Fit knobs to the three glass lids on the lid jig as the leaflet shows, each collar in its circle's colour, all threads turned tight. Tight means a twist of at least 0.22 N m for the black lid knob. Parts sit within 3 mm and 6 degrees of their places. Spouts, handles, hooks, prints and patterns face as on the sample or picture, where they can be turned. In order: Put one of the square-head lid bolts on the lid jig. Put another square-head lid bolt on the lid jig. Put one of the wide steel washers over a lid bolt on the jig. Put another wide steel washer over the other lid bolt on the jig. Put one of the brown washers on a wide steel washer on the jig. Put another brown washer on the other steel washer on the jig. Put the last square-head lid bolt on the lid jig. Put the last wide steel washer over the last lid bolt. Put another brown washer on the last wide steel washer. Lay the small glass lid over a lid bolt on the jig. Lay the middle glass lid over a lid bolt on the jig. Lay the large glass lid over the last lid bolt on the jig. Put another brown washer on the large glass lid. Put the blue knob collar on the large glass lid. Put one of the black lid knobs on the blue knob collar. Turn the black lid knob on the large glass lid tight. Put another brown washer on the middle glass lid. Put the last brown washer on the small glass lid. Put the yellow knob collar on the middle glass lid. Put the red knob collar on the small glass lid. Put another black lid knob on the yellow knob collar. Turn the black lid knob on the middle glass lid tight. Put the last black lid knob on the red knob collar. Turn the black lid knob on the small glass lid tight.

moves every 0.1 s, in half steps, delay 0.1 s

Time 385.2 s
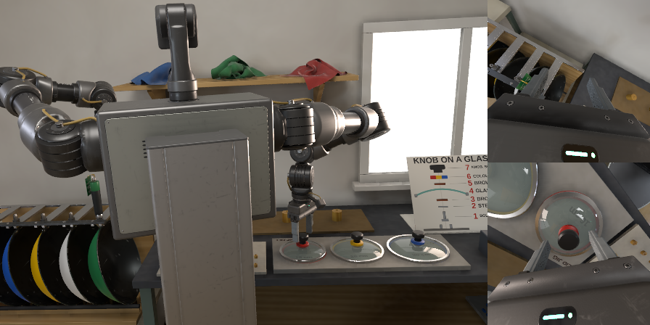C515 R542655574500600500435500424074e594556563 L380585608482571568597500525075e341517535

R500434500
R500420500
R500418500e507448497
R500422500e501438498 Le500500500
R498432499e501438498
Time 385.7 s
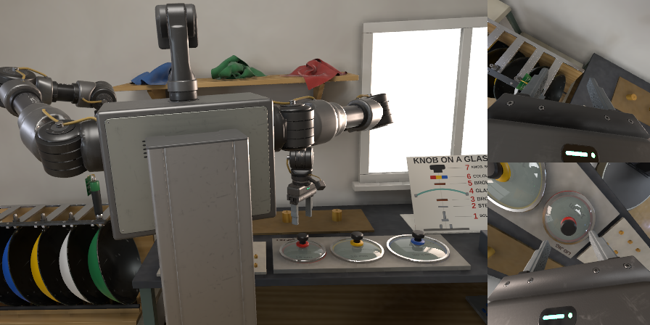C515 R542639574500600500435500424074e596548561 L380585608482571568597500525075e341517535

R500446500e497454498 L498500499
R500466500
R500484500
hold
hold
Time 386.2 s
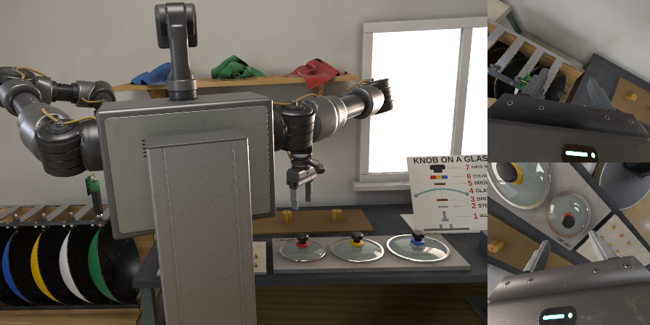C515 R542627574500600500435500424074e597538560 L380585608482571568597500525075e341517535

hold
hold
hold
hold
hold
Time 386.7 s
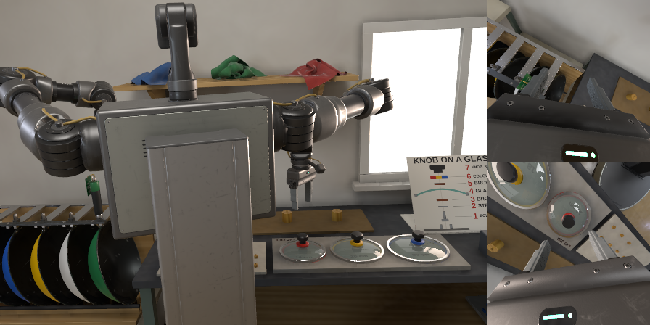C515 R542627574500600500435500424074e597538560 L380585608482571568597500525075e341517535

hold
hold
hold
hold
hold
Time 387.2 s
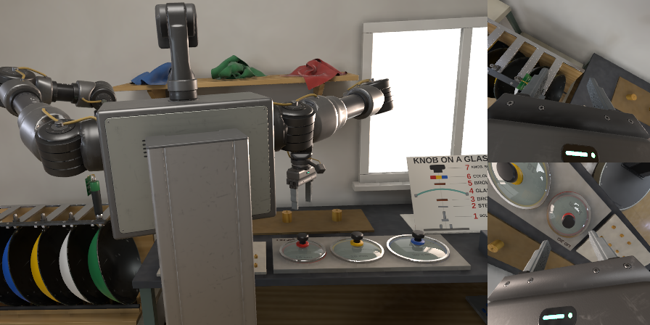C515 R542627574500600500435500424074e597538560 L380585608482571568597500525075e341517535

done
